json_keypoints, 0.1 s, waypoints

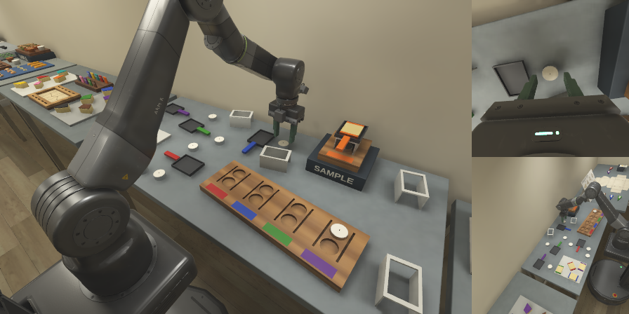R 664 -88 48, 0 0 -100, -11 -99 0, 54. Base. Camera 26 -385 512, 60 50 -62, 60 -80 -5
{"arm": {"points": [663.7, -87.0, 168.2, 667.9, -50.9, 48.0, 659.8, -124.3, 48.4]}, "base": [0.0, 0.0, 0.000]}

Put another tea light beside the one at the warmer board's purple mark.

{"arm": {"points": [664.6, -90.0, 144.9, 668.5, -52.7, 25.0, 660.4, -126.1, 24.7]}, "base": [0.0, -0.1, 0.000]}
